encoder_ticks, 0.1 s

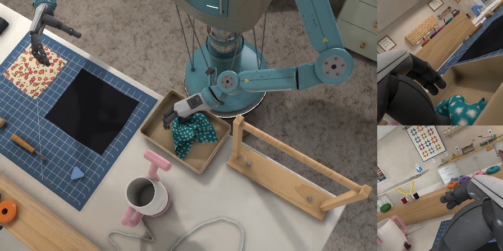R joints 30 15 15 110 65 -75 39, 538 -201 256, 18 93 -31, 98 -15 11, 96, tips 15 -12 123, 21 106 124, 4 106 125. L joints 54 54 -82 114 -15 -32 82, 509 135 36, 46 -27 -85, -74 42 -53, 48, tips 15 -17 124, 21 -79 126, 4 -80 125. Torso joints 358. Camera 724 472 1088, -20 -26 -94, -54 83 -12
2388,2213,2214,3300,2791,1194,2496,96,15,-12,123,21,106,124,4,106,125,2659,2663,1111,3342,1876,1689,2984,48,15,-17,124,21,-79,126,4,-80,125,358

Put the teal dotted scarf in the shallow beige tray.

2388,2213,2214,3300,2791,1194,2496,96,15,-12,123,21,106,124,4,106,125,2656,2663,1111,3341,1874,1690,2985,53,15,-11,124,21,-79,126,4,-79,126,358
